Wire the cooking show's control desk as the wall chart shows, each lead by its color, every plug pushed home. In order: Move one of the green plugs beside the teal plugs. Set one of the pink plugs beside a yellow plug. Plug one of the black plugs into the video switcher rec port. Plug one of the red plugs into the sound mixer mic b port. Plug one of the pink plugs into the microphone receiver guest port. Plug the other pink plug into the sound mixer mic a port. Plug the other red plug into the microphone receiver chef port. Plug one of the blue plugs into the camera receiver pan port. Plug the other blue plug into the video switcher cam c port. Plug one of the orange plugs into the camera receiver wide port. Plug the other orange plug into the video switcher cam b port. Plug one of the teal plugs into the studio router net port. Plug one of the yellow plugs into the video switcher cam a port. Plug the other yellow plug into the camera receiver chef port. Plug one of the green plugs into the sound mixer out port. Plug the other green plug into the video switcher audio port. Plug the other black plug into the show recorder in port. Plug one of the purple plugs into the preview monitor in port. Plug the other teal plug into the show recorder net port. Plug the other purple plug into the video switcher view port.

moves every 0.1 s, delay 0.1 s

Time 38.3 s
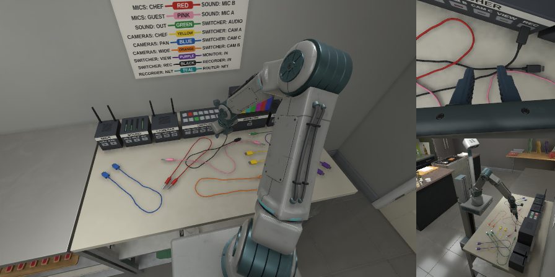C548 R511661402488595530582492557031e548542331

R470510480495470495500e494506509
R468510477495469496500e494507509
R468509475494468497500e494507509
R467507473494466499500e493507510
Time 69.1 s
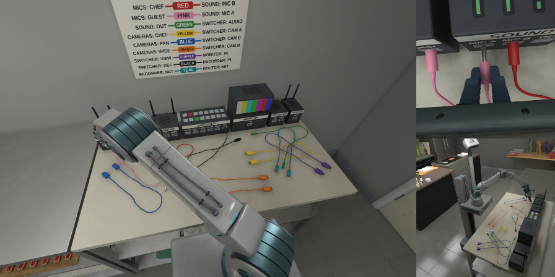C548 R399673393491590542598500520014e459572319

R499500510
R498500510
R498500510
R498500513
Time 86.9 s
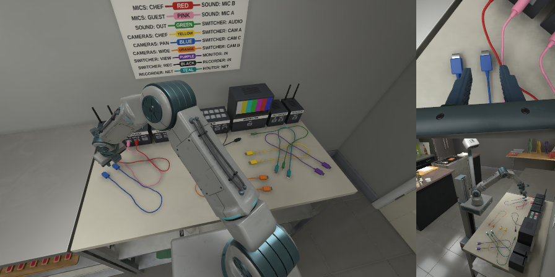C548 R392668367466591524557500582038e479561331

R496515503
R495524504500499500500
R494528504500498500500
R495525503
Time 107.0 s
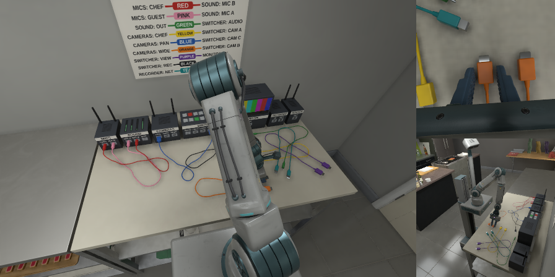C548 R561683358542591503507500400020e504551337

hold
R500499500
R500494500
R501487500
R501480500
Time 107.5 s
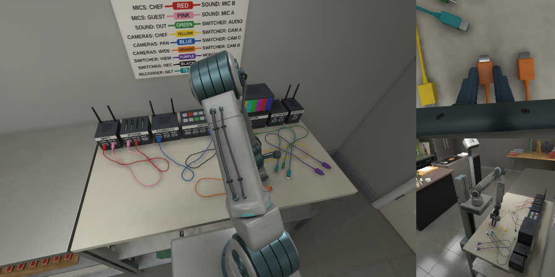C548 R561681357542591503507500400020e504550336

R500475500e511477478
R499478500e510480480
R500484499e507487485
R500492500e503494492
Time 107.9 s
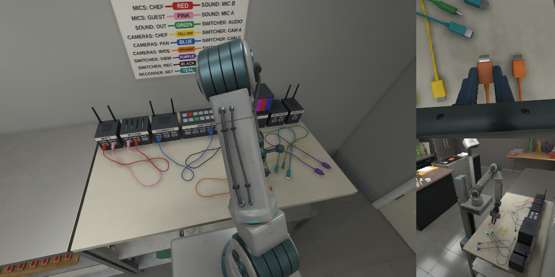C548 R561672358542591503507500400020e508541328

Re501498498
hold
hold
R493494502500496500500
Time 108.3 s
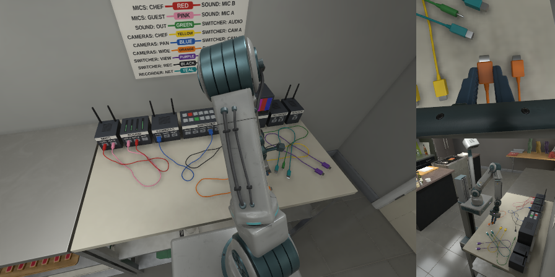C548 R561671357542591503507500400020e509540326

R484487505500492500500
R471481509500487500500
R461478512500482499500
R452481516500478499500
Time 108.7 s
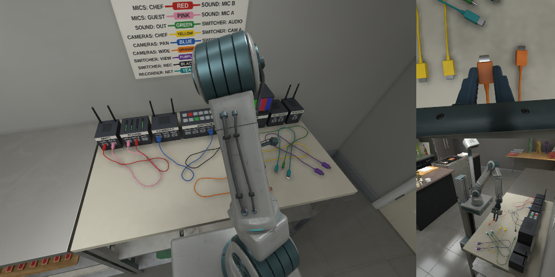C548 R552665360541591509522500403020e507536319

R445487518500476500500e493491477
R442493519500475500500
R441498519500475500500
R440501519500475500500
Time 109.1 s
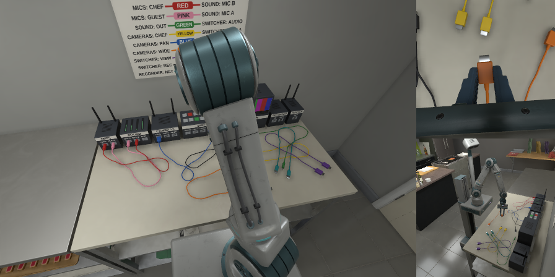C548 R528659368536590524556500417020e503531309

R440503519500475501500
R440503519500474501500
R440503519500474500500
R440504519500475500500
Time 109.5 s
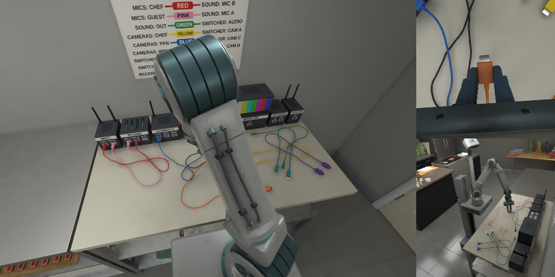C548 R502660375524590535583500444020e496533308

R440504519500475500500
R441504520500475501500
R442505522500475501500
R446509527500475500500
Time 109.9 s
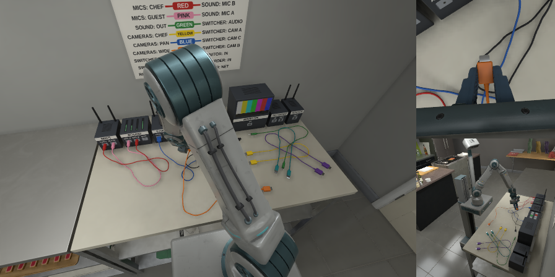C548 R475662384510590542598499479020e491537311

R452513533500476500500
R467518537500480501500
R483520538500485501500
R493517531500490501500e511521532
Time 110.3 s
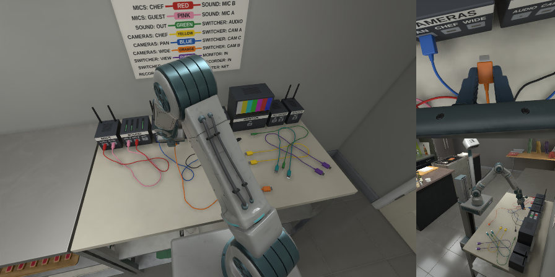C548 R457669397496591542599499511020e490546324

R497512521500494501500e509515522
R500506511501497500500e504507510
Re501502503
hold
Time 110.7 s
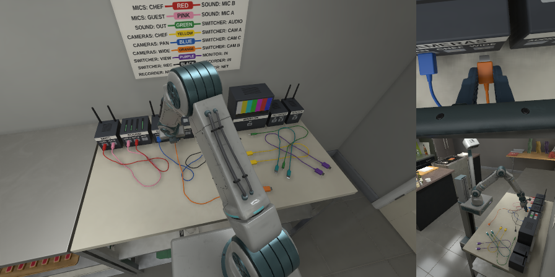C548 R455673405492590542598499519020e493553334

hold
R500500502
R500500505
R500501506
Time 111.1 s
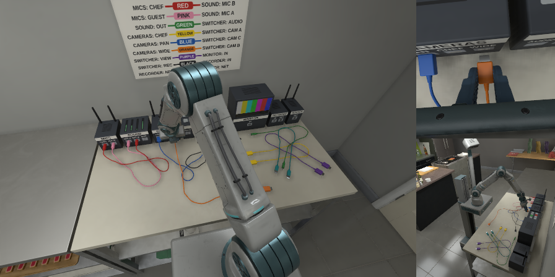C548 R455673406492590543598499519020e493553334

R500501505
R499500504
R499499505
R499500507
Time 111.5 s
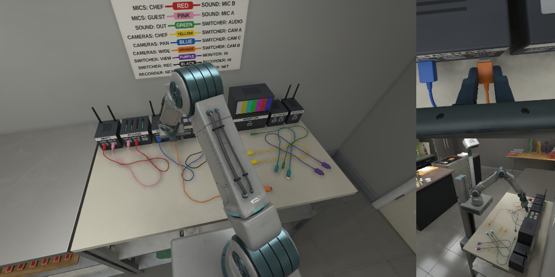C548 R455673408493590542598499519020e494554336

R499500510
R498500512
R498500513
R498500510
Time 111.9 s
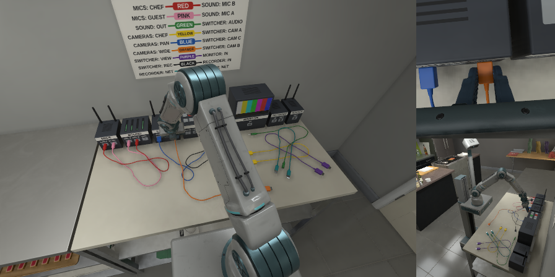C548 R455673411493591541598499519020e495556339

R498500509
R499500504
R500500500
R501500499
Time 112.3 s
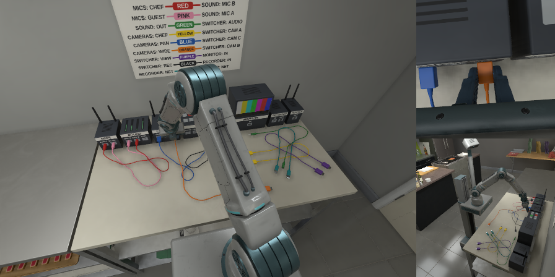C548 R455673410493591542598499519020e495556338

R501500499
hold
hold
R501500500500501500515
R501500500500501500510
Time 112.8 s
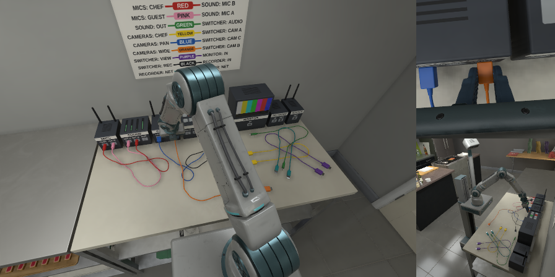C548 R455673410492590543598499520020e495555337

hold
hold
R500495497
R502486493
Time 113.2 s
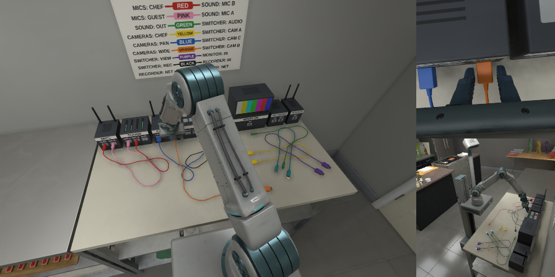C548 R455673410493590543598499519030e494555337

R507479488500503500505
R517476484500508500500
R527476480500514500505
R537478475500519500500
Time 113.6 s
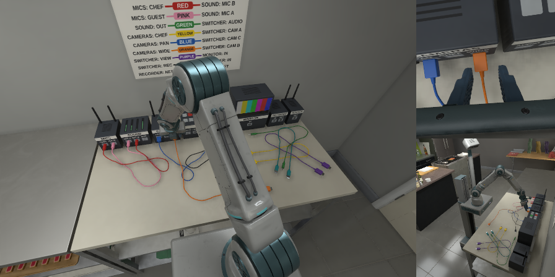C548 R458666405495590543599499513035e496548331

R545483471500523500500
R551490468499525500500
R554495466499526499503
R555499465499527499500
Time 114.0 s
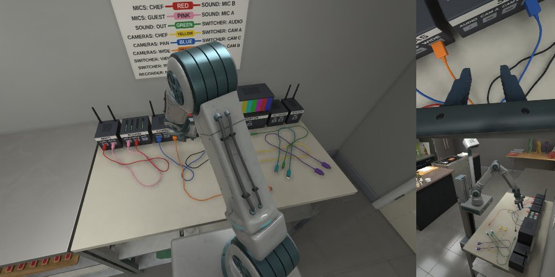C548 R477658393508590542598500481040e498538318

R555501464499527499500
R556502465499527499500
R556502465499526500500e511492490
R555503465498526500500e513493494
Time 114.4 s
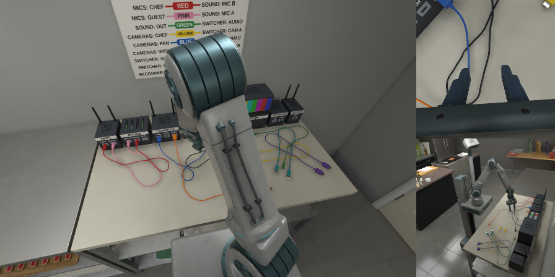C548 R504658377526591533580499440043e501532308

R555503465497526499500e513494497
R555503465497526499500e514495499
R555503465497526499500e516496501
R555503465497526499500
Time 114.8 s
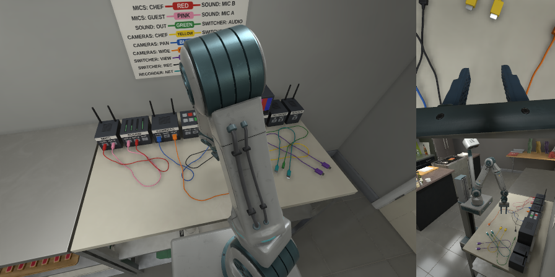C548 R525659364535591520556497417043e505530307

R554503466497527499500
R553505467498528500500
R545510472500526500500
R532516482502523498500
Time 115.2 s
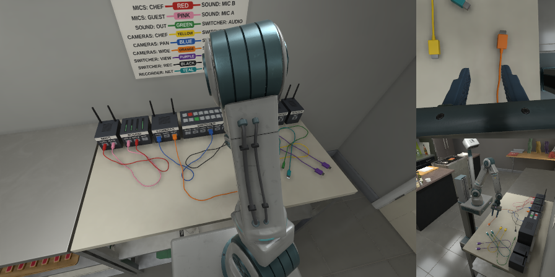C548 R549661349540592501518493402043e513529310

R518517491504518497500
R508513497505512497500
R503507498504506498500
hold
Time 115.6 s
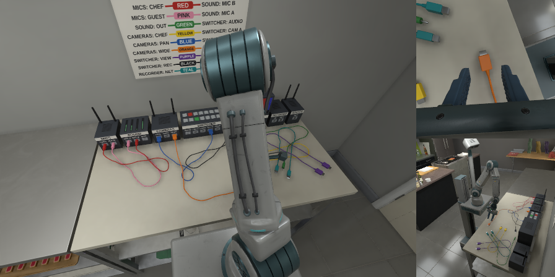C548 R559668344542591494490498400043e510535319

hold
R500500501500500500500
hold
R501504500499500500496
R502510499498500501500
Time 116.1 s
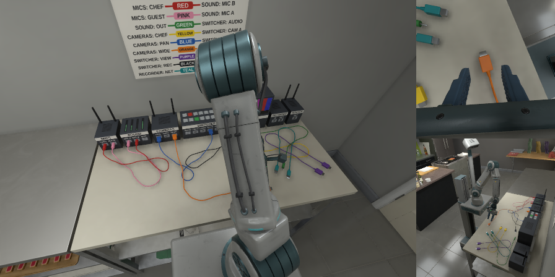C548 R559668344542591495488500401043e509536320

R504518499
R507526499
R506528499
R504523500502501500500
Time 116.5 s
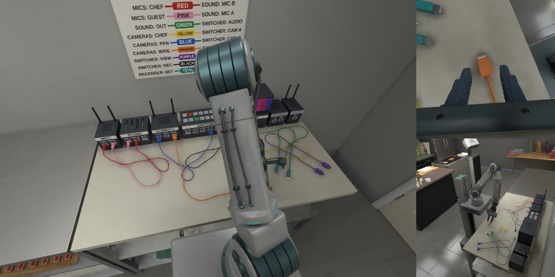C548 R561676344542591493488498401039e507542329

R502514500
R501507499
R500503500
R500501500
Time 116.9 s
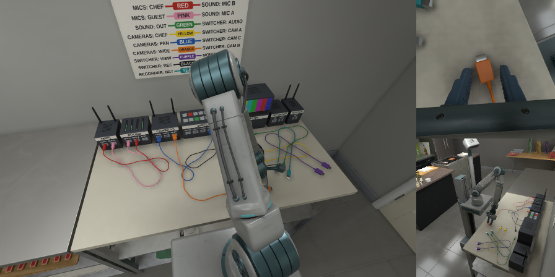C548 R562683344542591495487500401039e505549336

hold
R500500500500499499461
hold
R500500499500500500500
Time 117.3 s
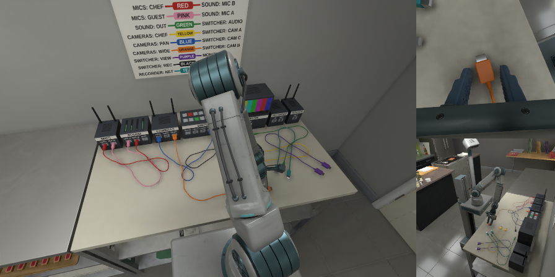C548 R562683344542591495488500401027e503550336

hold
R500499500
R500494500
R500488500
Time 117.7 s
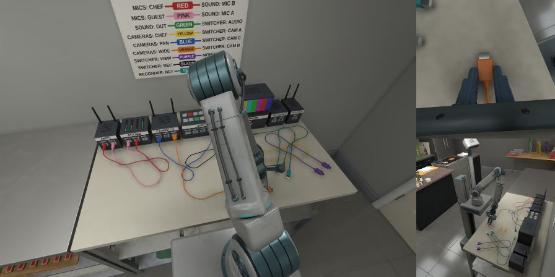C548 R562683343542591495488500401020e503550336

R500480500
R500475500
R500477500
R501484500
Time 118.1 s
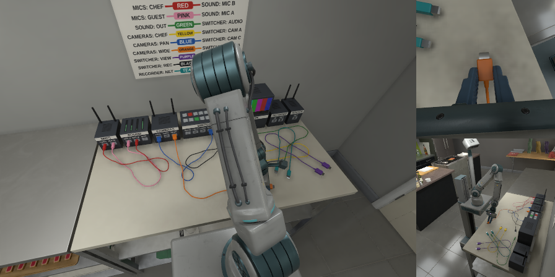C548 R562675343542591495488500401020e507542328

R501492500e507492491
hold
hold
hold
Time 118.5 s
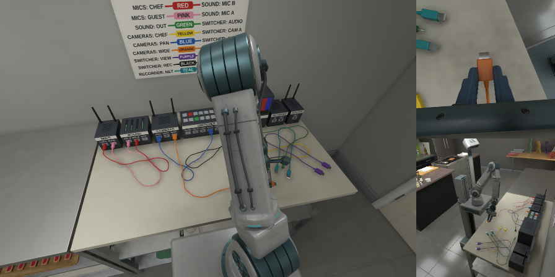C548 R562671343542591495488500401020e509538323

hold
hold
R496496504499497501500
R490491508498492501500
R482483514498485500500
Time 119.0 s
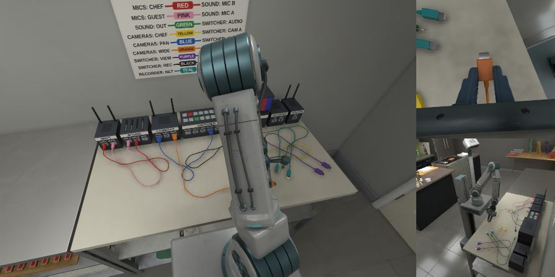C548 R561670344542591495490499401020e510537323

R475479521500479500500
R468481526500475500500
R465486528500473500500
R463491530501472500500
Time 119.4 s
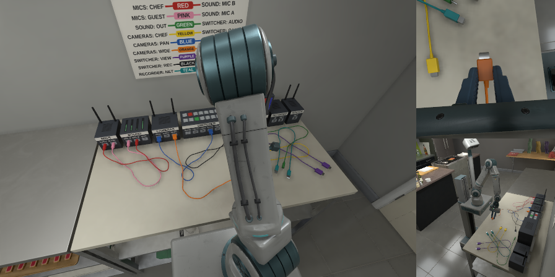C548 R551662352541591506519498402020e509531312

R462495531501471501500
R462499531501471501500
R462501531501472500500
R462502531501472500500
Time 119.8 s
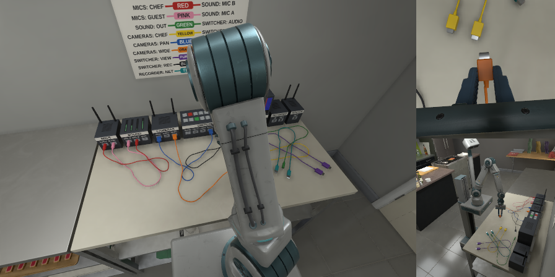C548 R534660365534591524558499419020e506530308

R461503532500472500500
R462504532500472501500
R462504532501472501500
R462504532501471500500
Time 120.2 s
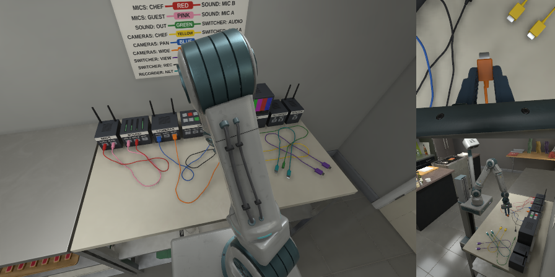C548 R517661379522591536587499450020e503533312

R462506534500471500500
R465509538500472501500
R469513542500474501500
R477518542500478501500
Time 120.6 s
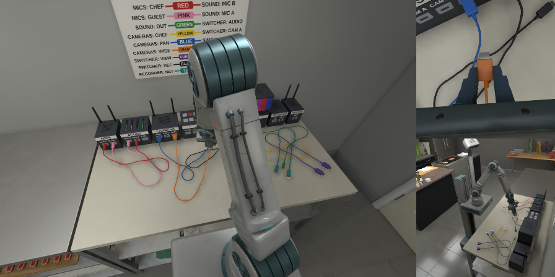C548 R501664394504590542600499491020e507537322

R487520540500484501500
R494517531501489501500
R497511520501493501500
R498505509
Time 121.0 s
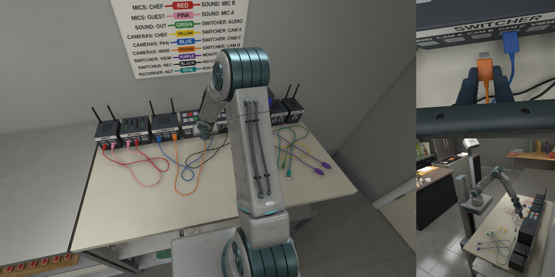C548 R493672410493590542599500517020e516547337

R501501503
hold
hold
R500500502499500499500e508502504
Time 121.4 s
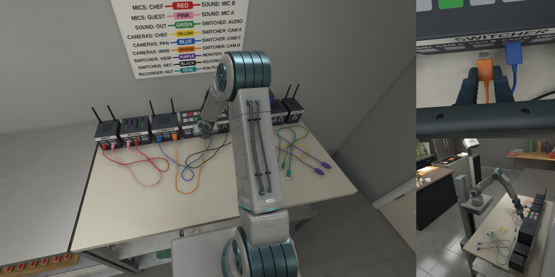C548 R493673412491590542598500520020e518549340

R499501505e512504506
R500501506e508504505
R499500505e504503503
R499500505e503503503
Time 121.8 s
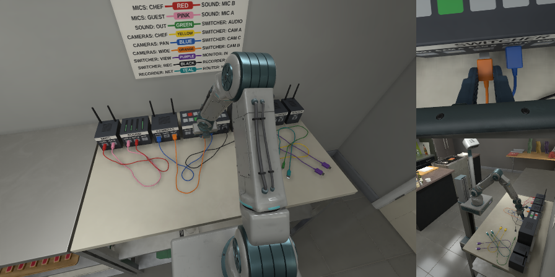C548 R492673414492591542598500520020e521550341

R500500506e503503503
R499500507
R498500509
R498500512
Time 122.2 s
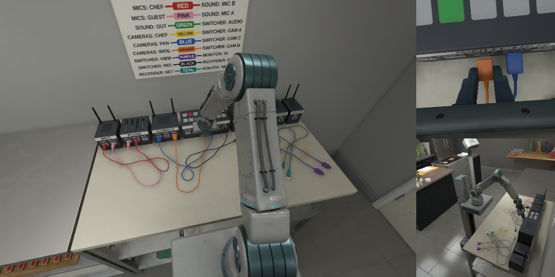C548 R492673416492591541598500520020e523552343

R498500513
R498500510
R498500509
R499500505
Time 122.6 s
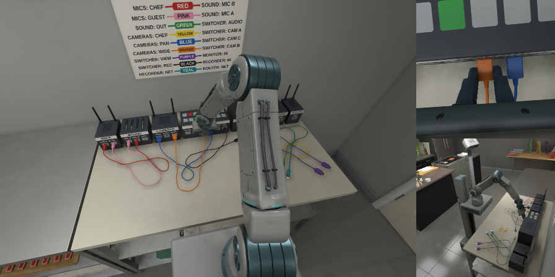C548 R491673418492591540598499520020e525553345

R500500500
R500500499
hold
hold
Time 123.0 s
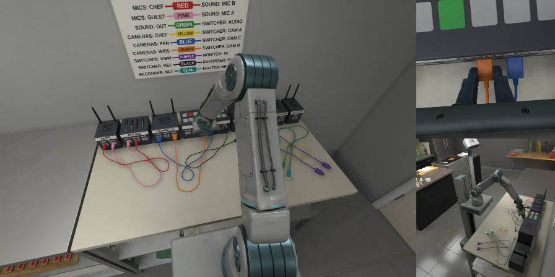C548 R492673417492591542598500520020e523552343

R501500500500500500514
R501500500500500500510
hold
hold
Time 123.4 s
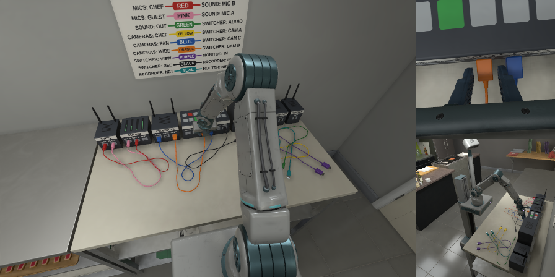C548 R492673417492591542598500520030e523552343

R500495497
R501486493500501500500
R506480490500505500500
R512480489500512500500
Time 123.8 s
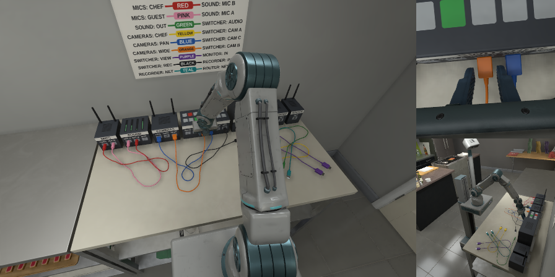C548 R492670416492591542598500519030e524550341

R516483491501518500500
R517486491501522500500
R519488491500523500500
R522489492500525500500e491492489
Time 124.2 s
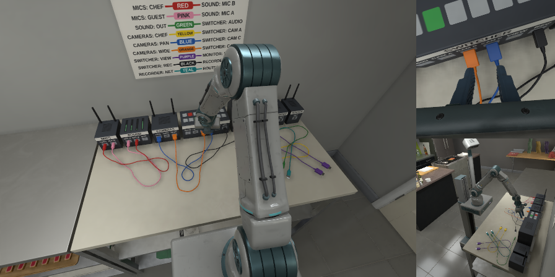C548 R498663411502590543600500495030e519543333

R524491491501527499500e491494491
R524493489501528499500e490496492
R525496488500529499500
R527497489500529500500
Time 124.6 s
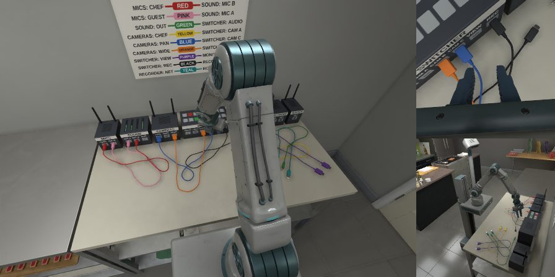C548 R508659407519590540590500457030e515540329

R528497489501530500500
R528498488501530499500
R527499488500530499500
R528500488500530499500
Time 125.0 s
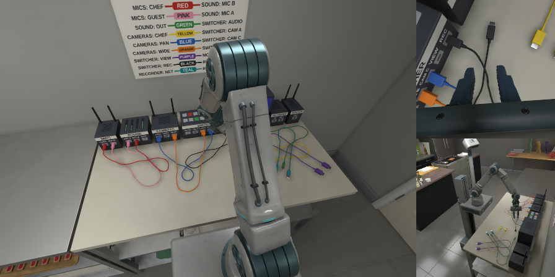C548 R520658402535590528562501422030e512540328

R529501488500530499500
R528501488500530499500
R529501488500530499500
R529501488500530499500
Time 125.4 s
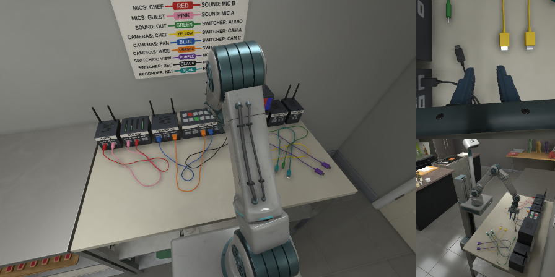C548 R533658397544589510521500402030e513542331

R529501488500530499500e511507511
R528501488500530499500
R529502487500530499500
R529502488500530499500
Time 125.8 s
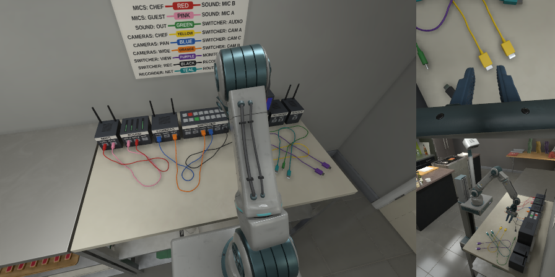C548 R545659392545589489475500403030e517546336

R528502488499530499500
R528502488499529500500
R529501487500530500500
R529501487500530499500
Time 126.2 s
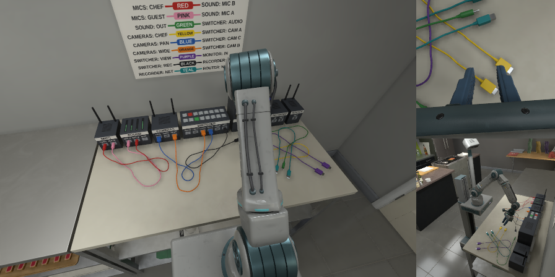C548 R557660387536588469435500424030e523550341

R528502487499530499500e524510509
R527503488499530500500
R527503488500530500500
R525503488500530499500
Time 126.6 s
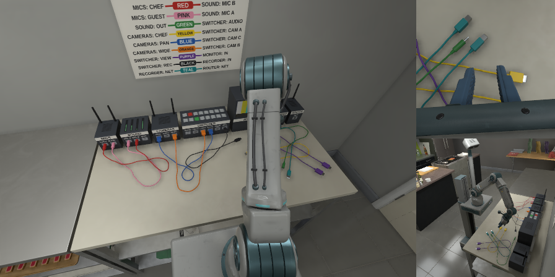C548 R570660382519588455408500461030e532554345

R522505489499529500500
R520507489499530500500
R515510490499529500500
R508513493500527500500
